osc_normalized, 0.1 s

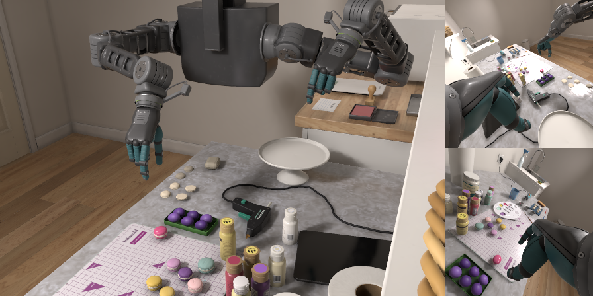R 664 93 182, 0 4 -100, 99 14 0, 40, tips 15 8 124, 15 83 125, 6 44 74, -10 40 66. L 380 410 305, -6 -24 -97, -98 19 1, 40, tips 15 -8 124, 15 -83 125, 6 -43 74, -10 -40 66. Base. Camera 1383 612 637, -82 -38 -43, -41 91 -3

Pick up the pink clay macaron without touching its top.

[0.038, 0.024, -0.097, 0.026, 0.000, 0.048, 0.27, 0.000, -0.015, 0.001, 0.000, 0.000, 0.000, 0.000, 0.000, 0.000, 0.000, 0.006, 0.006, 0.018, -0.023, -0.005, -0.090, 0.014, -0.079, 0.51, 0.006, -0.083, -0.006, 0.006, 0.085, -0.006, 0.000, 0.000, -0.012, 0.001, -0.004, -0.015, 0.000, 0.000, 0.000]
